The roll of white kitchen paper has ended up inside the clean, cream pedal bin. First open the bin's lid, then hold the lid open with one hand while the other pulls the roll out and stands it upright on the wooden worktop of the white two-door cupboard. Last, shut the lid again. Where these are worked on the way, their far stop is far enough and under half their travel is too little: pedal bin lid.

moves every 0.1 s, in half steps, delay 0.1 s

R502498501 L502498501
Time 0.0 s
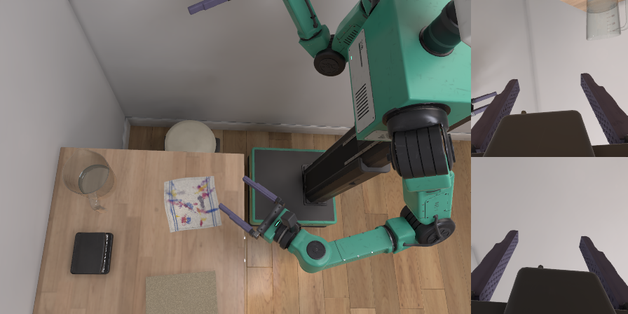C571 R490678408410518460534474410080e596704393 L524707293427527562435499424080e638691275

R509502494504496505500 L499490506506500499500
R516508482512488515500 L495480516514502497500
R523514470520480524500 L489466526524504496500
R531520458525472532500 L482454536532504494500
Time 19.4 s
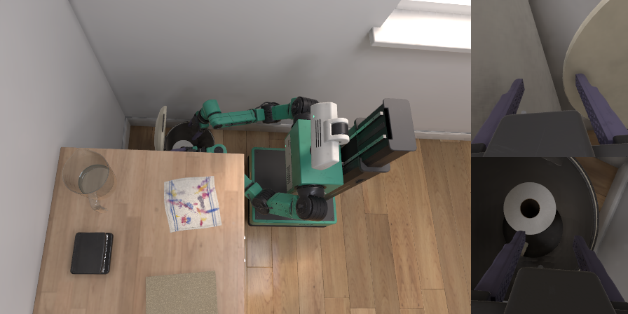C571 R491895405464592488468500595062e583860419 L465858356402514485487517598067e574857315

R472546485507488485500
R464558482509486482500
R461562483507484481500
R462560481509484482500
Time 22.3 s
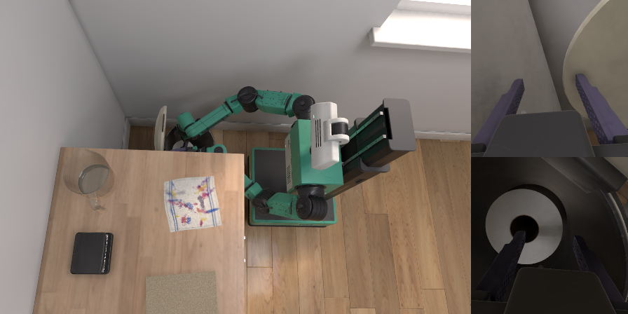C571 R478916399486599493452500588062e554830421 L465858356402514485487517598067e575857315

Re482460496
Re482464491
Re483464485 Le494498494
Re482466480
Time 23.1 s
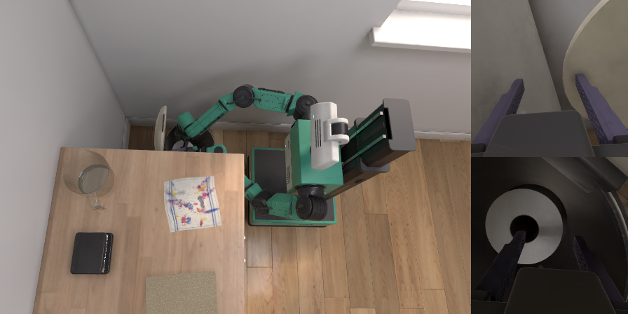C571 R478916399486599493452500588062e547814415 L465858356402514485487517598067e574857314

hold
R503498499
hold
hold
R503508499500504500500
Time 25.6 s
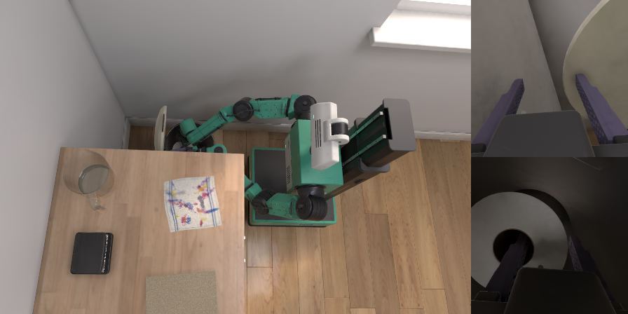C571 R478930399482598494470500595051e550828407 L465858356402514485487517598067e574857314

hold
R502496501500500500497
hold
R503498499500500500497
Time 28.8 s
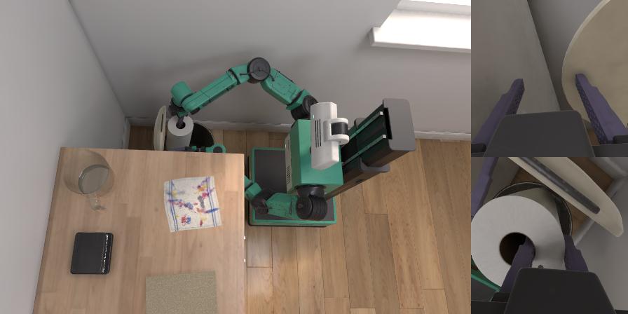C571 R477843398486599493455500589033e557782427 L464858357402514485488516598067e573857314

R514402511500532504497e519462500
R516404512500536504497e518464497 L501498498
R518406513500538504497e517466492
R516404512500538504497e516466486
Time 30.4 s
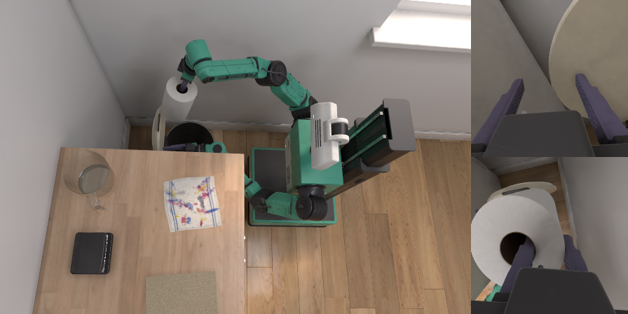C571 R487782407478597508531500595032e564762411 L463854363402518493502541591067e571855316

R503498499499500502497 L499482528468516492500
R504496498499500502497 L499482528468516492500
R503496499500502500497 L501482529469516490500
R501496498500502500497 L500482526469516490500
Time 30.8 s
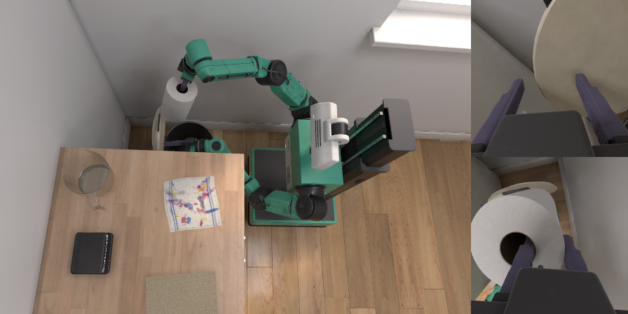C571 R487782407478597508532500595032e564762411 L463851370403524500515561577067e569852319

R502496497500500500497 L500484526468516492500
R504496498501500503497 L499482528468516492500e477476507
R503496499501500503497 L500482526468514492500e472472504
R504494500500500500497 L508486521470510491500e480476506
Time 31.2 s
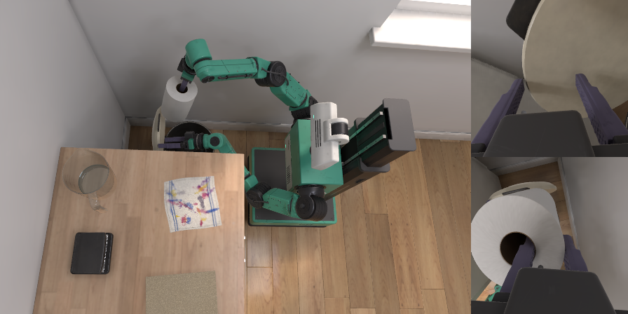C571 R487782407477597508532500595032e564762412 L462848376405531505528577558067e565847320

R504494498500502500497 L520494517474504493500e491484511
R504492498500502500497 L541506509479494496500e499494509
R504490500499502502497 L558516501484484499500e502500501
R503492499499504502497 L560516495488486500500e503506492
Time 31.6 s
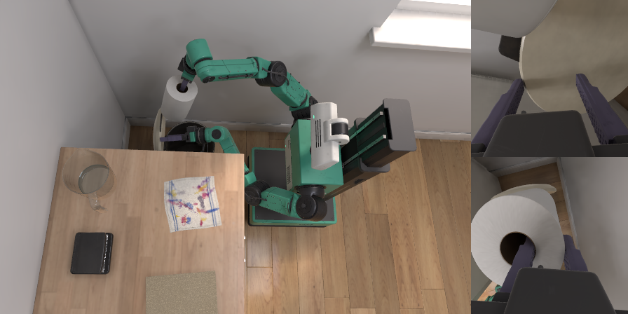C571 R487781407478597508533500594032e564762410 L467847378406534500531584544068e564845321

R502494501500504500497 L551508494491496499500e505514484
R502494501500502500497 L539482491494514499500
R503494499500500500497 L530454490497528498500
R504494498499500502497 L525446490499530497500
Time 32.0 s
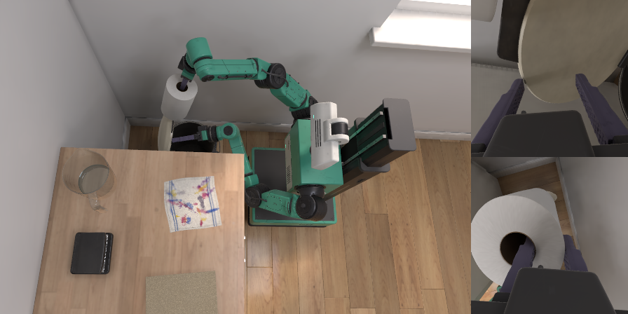C571 R487780408478597508535500594032e563762408 L478846377406533498530588537067e564849314

R502496497502500501497 L518456490501524498500e505512470
R503496499502500501497 L510474495500512500500
R503498499500500500497
R503498499499500502497
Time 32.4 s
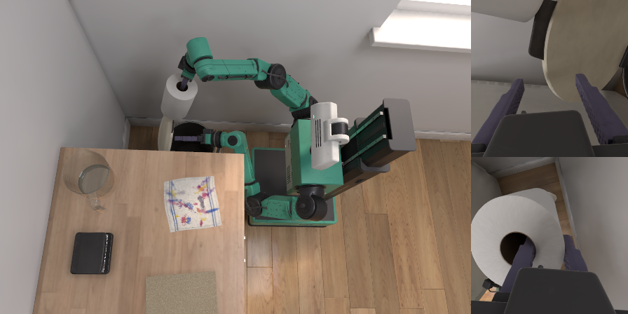C571 R487780407478597509535499594032e563762408 L481838376407535512536588532067e565851310

R503498499499500502497
R503496499500500500497
R504498498500500500497
hold
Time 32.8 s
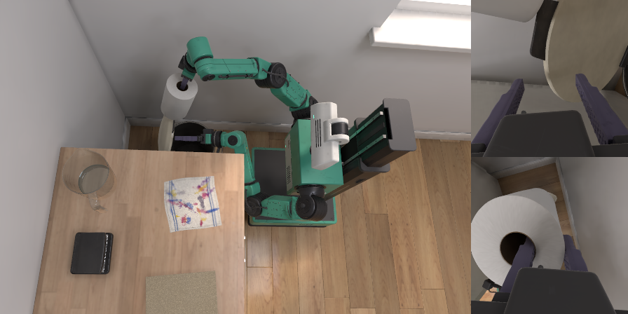C571 R487780408477597509535500594032e563762408 L481838376407534511536588532067e565851311

hold
hold
hold
R501498498500500500497
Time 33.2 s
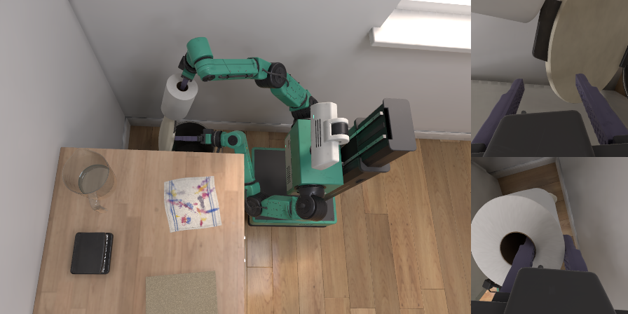C571 R487780407477597509535500594032e564762409 L481838376407534511536588532067e565851311

R501496498500500500497
R502496497500500500497
R504498498499500502497
hold
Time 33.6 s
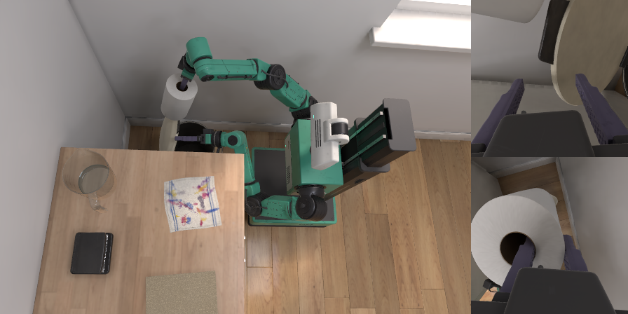C571 R487780407478597509535500594032e563762408 L481838376407534511536588532067e565851311

R504498500500500500497
R503498499500500500497
R501498498500500500497
R503496499500500500497
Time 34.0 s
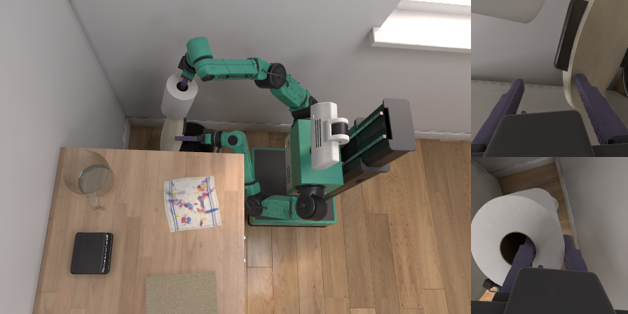C571 R487780408478597508535500594032e563762408 L481838376407534511536588532067e565851311

R504496498500500500497
R504494498501500503497e501494503 L501500498
R503490499501500503497e501492498 Le502496497
R503486499500500500497e498488496 Le503492495
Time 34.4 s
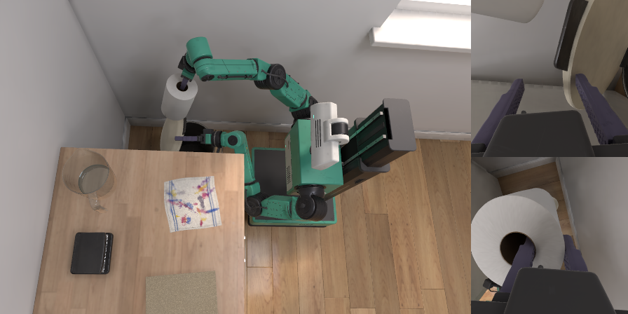C571 R487779407477597509535500594032e563762408 L481838376407535511536588532067e565851310

R502482497500500500497e497486498 Le505488496
R502480497500500500497e497482501 Le506486494
R503478499e498480499 Le506484494
R503474499499500502497e498478499 Le506482494
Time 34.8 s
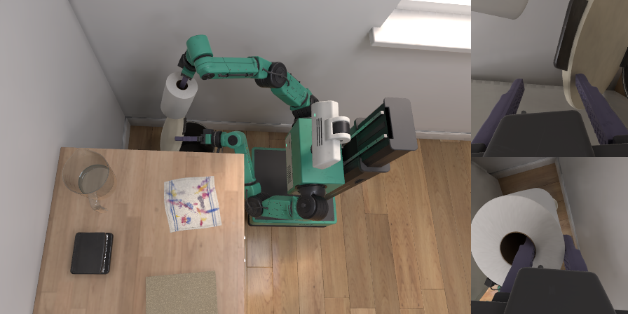C571 R487776407478597509535500594032e563757408 L481838376407534511536588532067e566848309

R503470499499500502497e498474499 Le507480493
R503466499500500500497e498470499 Le509478494
R504464498500500500497e497468498 Le510474492
R502464497500500500497e498466499 Le507472493
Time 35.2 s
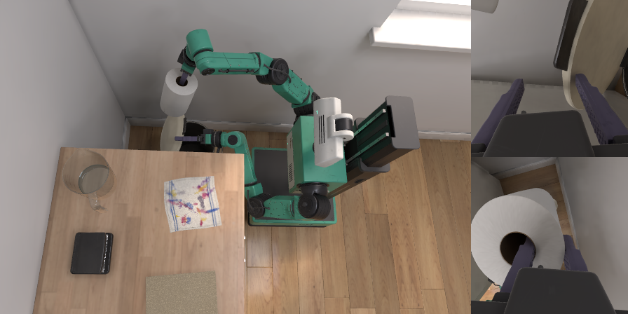C571 R487769408478597509535500594032e563751408 L481838375407534511536588532067e568843308

R501462498499500502497e498464499 Le509470494
R503458499499500502497e499462497 Le509468494
R503456499502500501497e497462493 L501500498e509468494
R504454498502500501497e495462492 Le509466494
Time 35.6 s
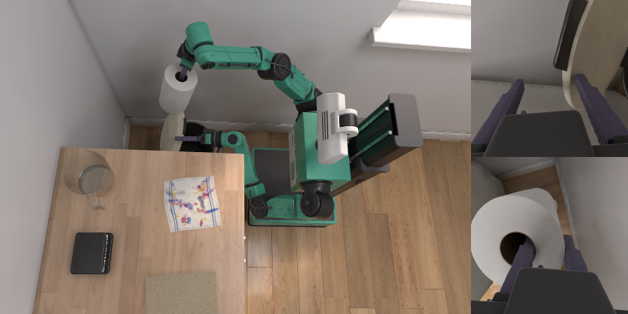C571 R487761408478597508535500594032e563742407 L481838375407534511536588532067e570836307

R502454497e493464489 Le508466495
R504452498499500502497e493464484 Le507466497
R503454499500500500497e491468480 Le507466497
R503456499500500500497e494464487 Le508464498
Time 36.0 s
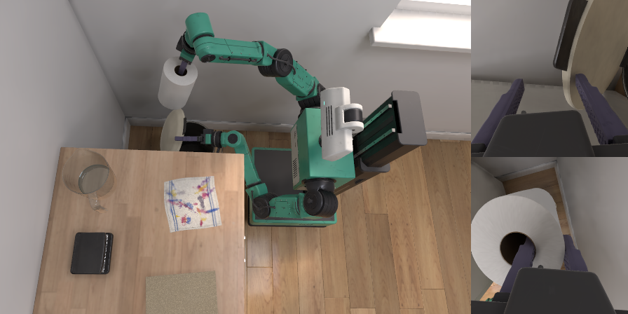C571 R487752407477597509535500594032e562735405 L481839375407534511536588532067e571829306

R501454498e494462487 Le507462500
R503452499499500502497e498458499 Le506460499
R504456498499500502497e501458503 Le504460500
R504458498500500500497e499460497 Le503462502
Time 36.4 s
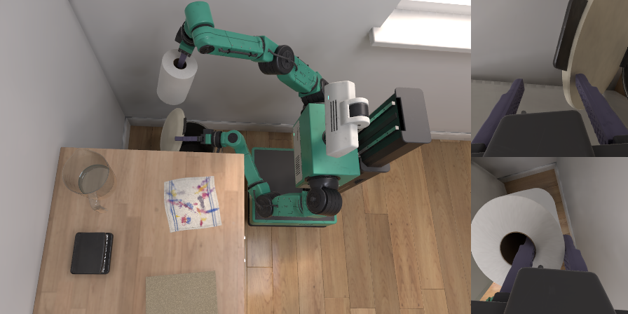C571 R487742407477597508535500594032e562725404 L481839375407534511536588532067e573821306

R504456498502500501497e497460493 Le505460503
R503456499502500501497e498462496 Le504460505
R503458499e500460504 Le504460505
R504460498e500458507 Le503458507
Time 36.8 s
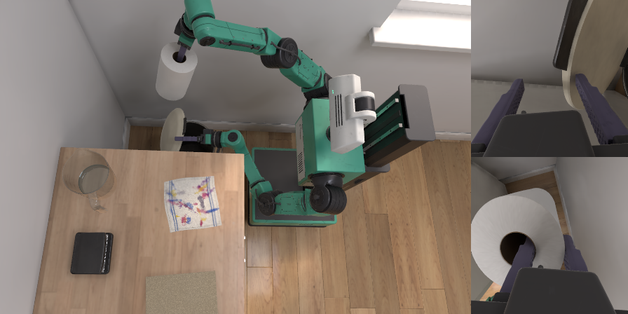C571 R487733407477597509535499594032e562717404 L481839375407534511536588532067e574812306

R506460499499500502497e500458507 Le500458507
R506460499499500502497e499462502 L500496500e500460507
R504462498499500502497e497464501 Le501462510
R504464498e499464506 Le501462510
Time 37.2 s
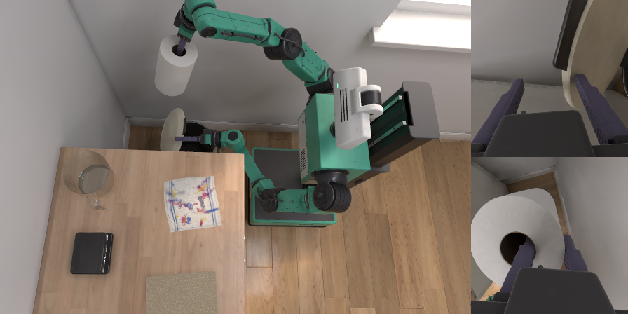C571 R487725407477597509535500594032e562708405 L481839376407534511536588532067e574804308

R503466499e502462513 Le501462510
R503470499e505460519 Le502460513
R504474498500500500497e502468513 Le500464512
R504478498500500500497e499478502 Le499474509
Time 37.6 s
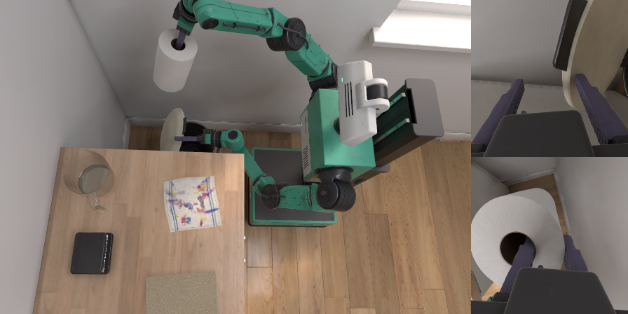C571 R487719408477597509535500594032e563700408 L481838376407534511536588532067e574796311

R504480498500500500497e498484496 L501496498e500480507
R504482498500500500497e498486499 Le501484506
R504486498e498490499
R506490499e498494499
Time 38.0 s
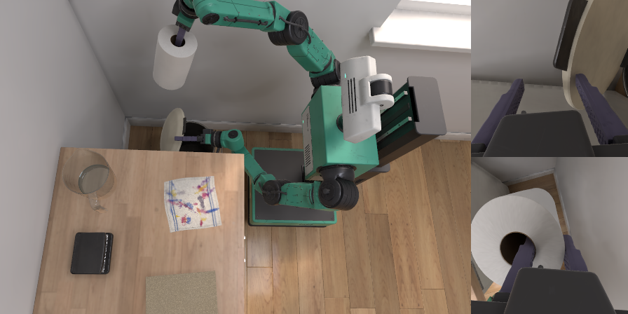C571 R487715407478597509535500594032e563697408 L481838376407534511536588532067e574792312

hold
R504496498
hold
hold
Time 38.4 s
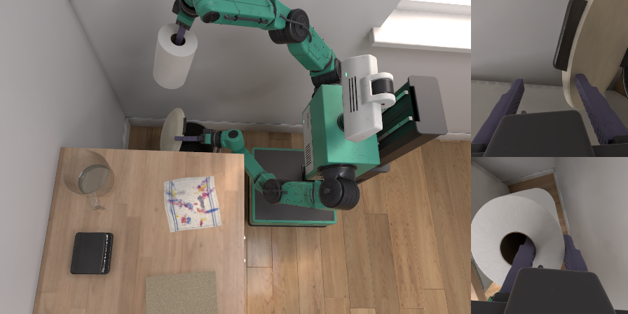C571 R487714408478597509535500594032e563696408 L481839376407534511536588532067e574792312

hold
R504494498499500502497e498498499 L501498498
R504486498499500502497e498490496 Le499486506
R504476498500500500497e498480496 L503498499e499474513
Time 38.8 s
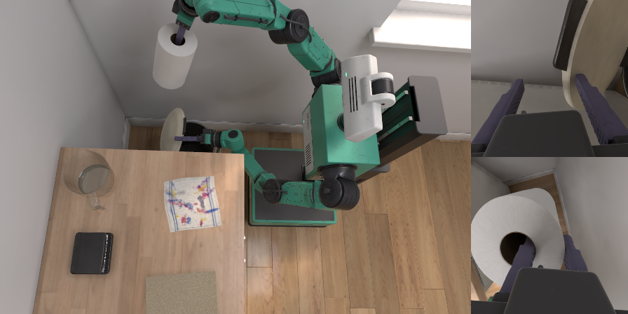C571 R487714407477597508535500594032e563696408 L481839376407535511536588532067e574792312

R504470498500500500497e497474498 Le498466518
R503472499e498474499 L503496499e500466519
R504478500e498480499 L501496498e499474516
R504486498e498490499 Le499486509
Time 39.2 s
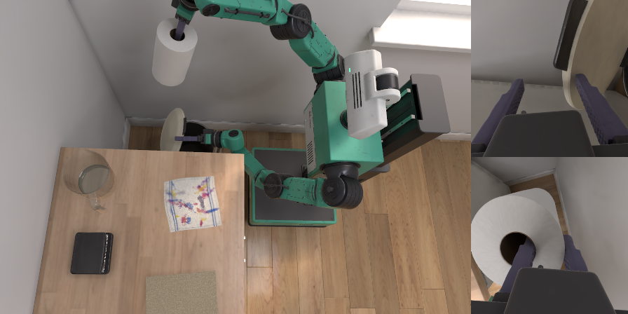C571 R487708408478597508535500594032e563690408 L481838376407534511536588532067e574785316

hold
R504498498500500500497
R504498498500500500497
hold
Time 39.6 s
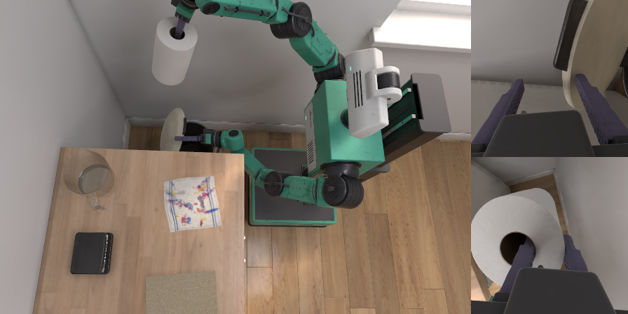C571 R487708407478597508535500594032e563690408 L481838376407534511536588532067e574784316

R504496498501500503497
R513496482500494500497
R527498460500488500497
R539500433500480500497
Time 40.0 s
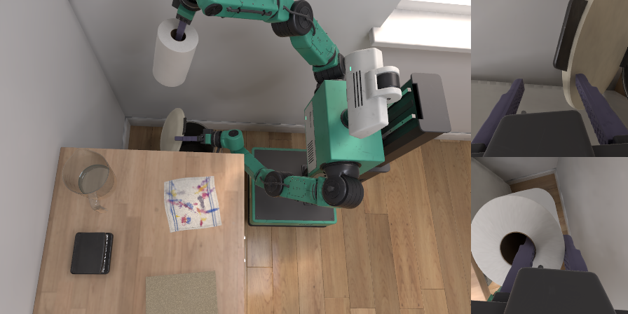C571 R488708405478597508533500595032e564689409 L481839376407535511536588532067e574784316

R549500413499474497500
R555498403499470497500e521484504
R555500400499468497497e519484495
R555500400499468497497e514486490
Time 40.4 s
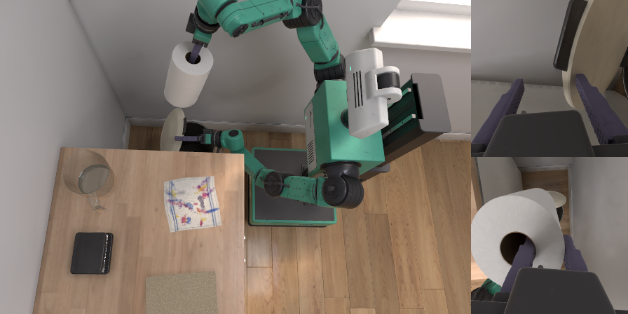C571 R499708384478597504511499599032e571684414 L481838376407534511536588532067e574784316

R554500402499470497500e507488481
R555500403500472496497e504490474
R558500402499474494497e502492466
R560500403500480493497e503492457
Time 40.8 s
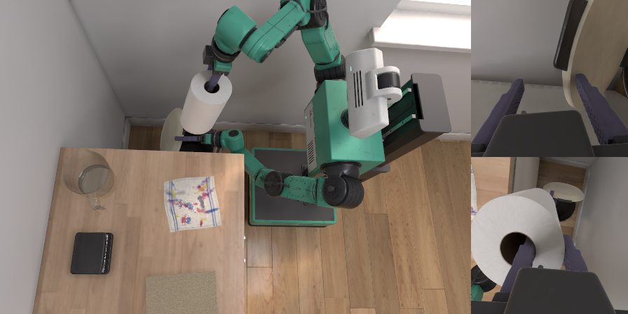C571 R511709364481598499490499599032e573682409 L481838376407534511536588532067e574784316

R559498405500482493497e501492449
R559498405500482493500e501494444
R558500406500484493500e502498440
R545508420501488491500e495504440
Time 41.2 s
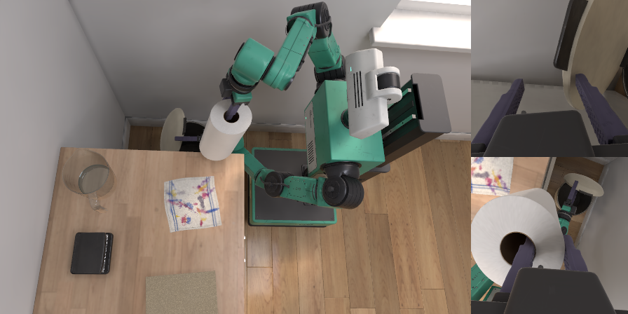C571 R522709346486599498478499598032e573681401 L481838375407534511536588532067e574784316

R523516439503490488500e487514440
R503522462503494488500
R489524479502498489500
R489514491
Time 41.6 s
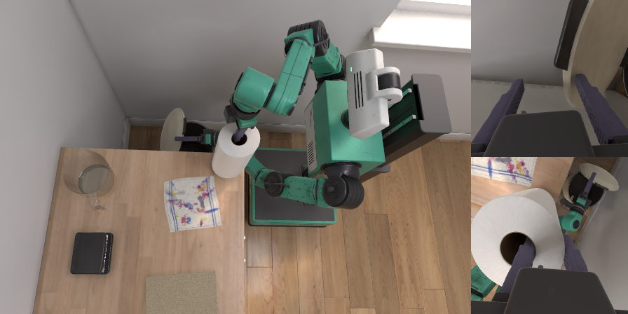C571 R525714334495600500472499596032e570684387 L481838375407534511536588532067e574784316

R497504498
R504498500500500500500
hold
hold
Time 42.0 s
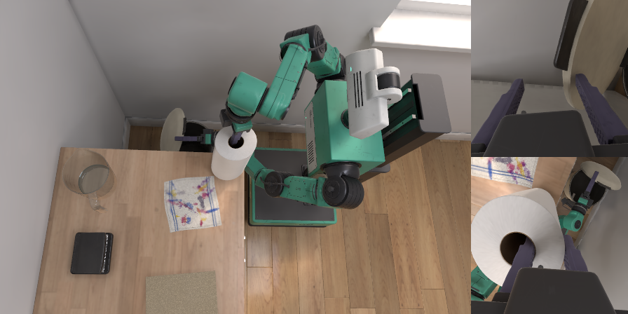C571 R524715333496600500472499596032e570685385 L481838375407534511536588532067e574784316

hold
R502502501
R502506501
R502508501
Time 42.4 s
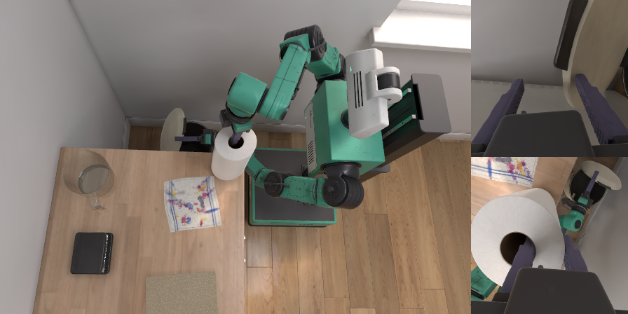C571 R524716333496600500472499596032e570685386 L481838375407534511536588532067e574784316

R503508499
R503510499
R503510499
R502508501
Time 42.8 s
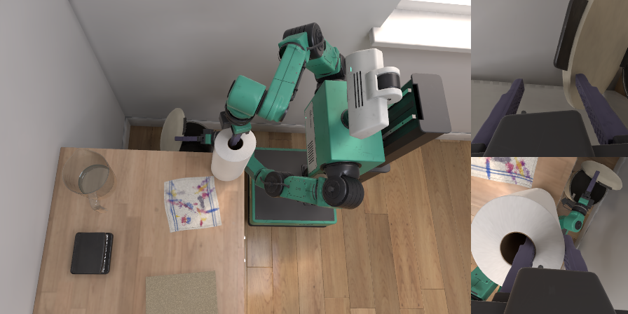C571 R524718333496600500472499596032e569685387 L481838375407534511536588532067e574784316

R502508501
R503498499
hold
hold
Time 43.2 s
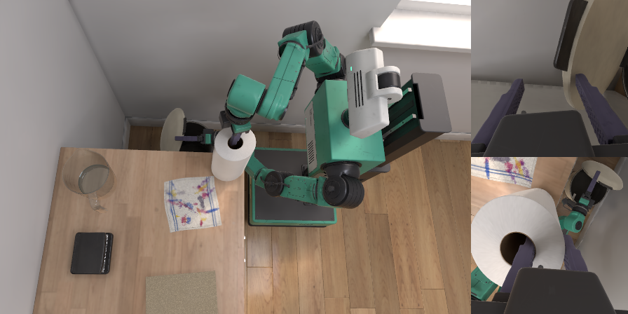C571 R524718334496600500472499596032e569685388 L481838376407535511536588532067e574784316

hold
hold
hold
R503498499500500500526
hold
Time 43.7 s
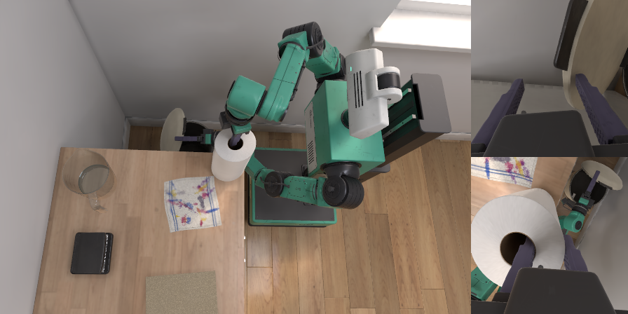C571 R524718333496600500472499596032e569685388 L481838375407534511536588532067e574784316

hold
hold
hold
R502492501499500502500
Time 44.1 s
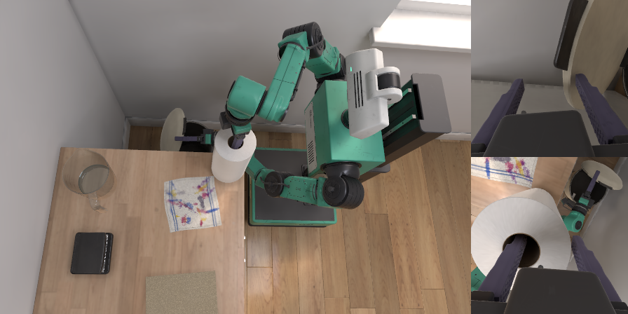C571 R524718333496600500472499596058e569685388 L481838375407534511536588532067e574784316

R502480501500500504500
R504462500497500508500
R504448500498500511500
R496448510497502512500 L512502503497504501500
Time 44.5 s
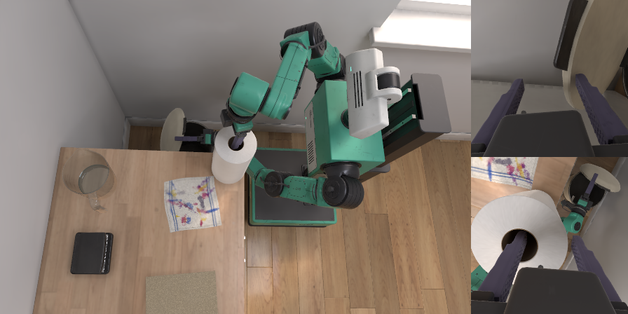C571 R524712333492600499472499596058e571684386 L481838375407534511536588532067e574784316

R485458524497504512500 L525510509496510500500
R468468544495508511500 L541522518491516499500
R456478560496512510500 L557532526487524499500
R448486569496512510500e496498533 L564540530485528498500
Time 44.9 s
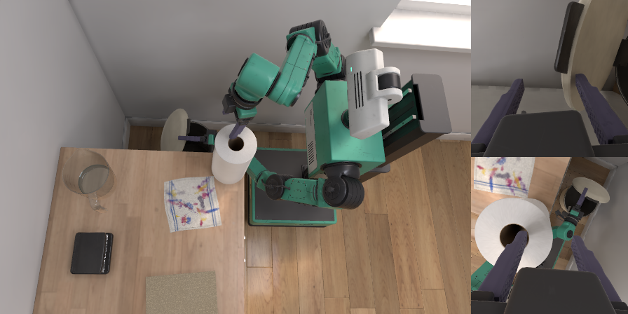C571 R520705338484599497475499597058e572682389 L486841377408535516538589526067e575786314

R447488571498512511500e496498533 L563546527485528498500
R456488560499510509500e494500525 L554542524487524499500
R467490546499508506500 L541532518491518499500
R481494526500506504500 L525518513496512500500
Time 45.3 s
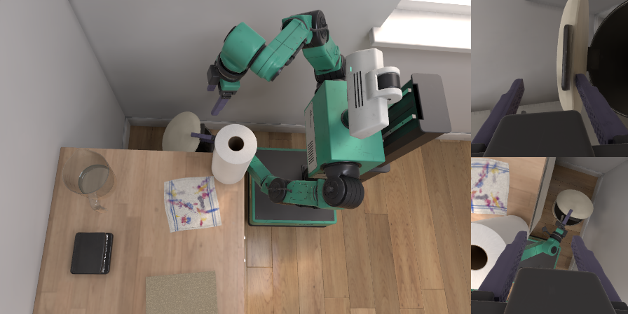C571 R508702354478597496484500599058e571682397 L500851384413539530543590507067e579788311

R495496509
hold
hold
hold
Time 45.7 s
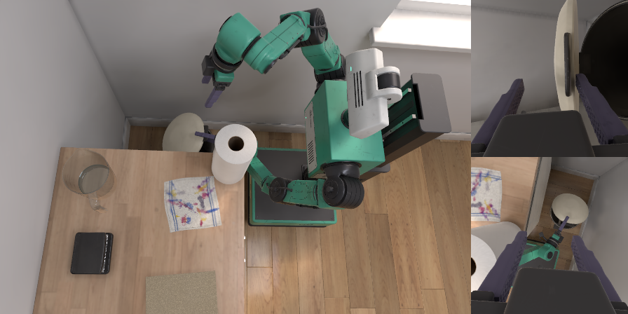C571 R507701356476597497486500599058e570682397 L502853385414540533543590504067e579788311

hold
R503500499
hold
R504500500 L500496500
hold
R503498499 L501496498500500500500
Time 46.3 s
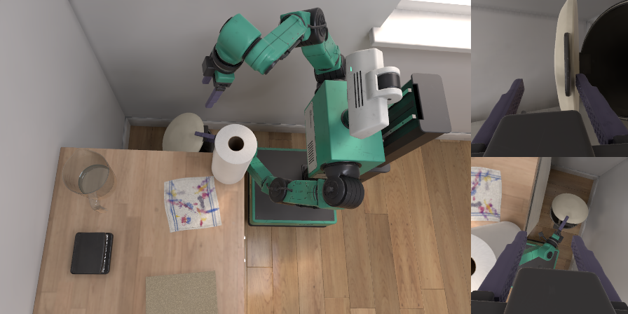C571 R507701356476597497486500599058e571682397 L502853385414540533543590504067e579788311

L501498498
hold
R503504499 L500496500
R503512499e498514499 Le497514489
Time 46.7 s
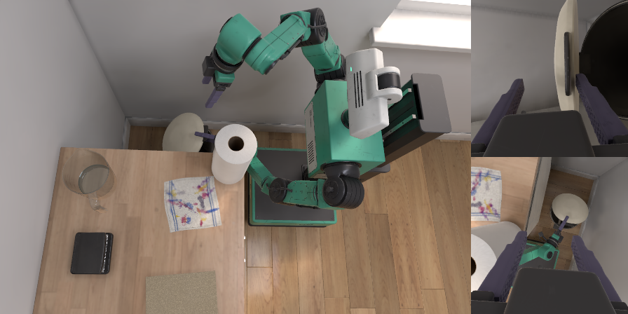C571 R507702356476597497486500599058e571682398 L502852385415540533544590504067e579788311

R503520499e498526496 Le498528480
R503526499e499532494 Le500536477
R503530499e499534497 Le500536477
R503534499e499538497 Le499540478
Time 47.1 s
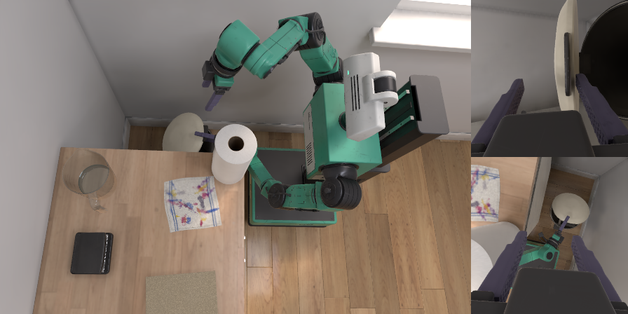C571 R507708356476597497486500599058e571688397 L502852385415540533544590504067e579795306

R503538499e498540499 Le501542479
R503538499e498540499 Le500540481
R502536501e498538499 Le498538485
R502532501e499536497 Le498536487
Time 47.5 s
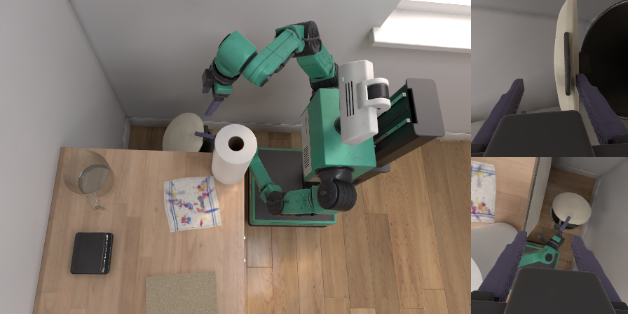C571 R507716356476597497486500599058e570697397 L502852385415540533544590504067e579804302

R503528499e499532497 Le499530490
R503522499e498524499 L502500501e500524493
R503516499e498518499 Le498516496
hold
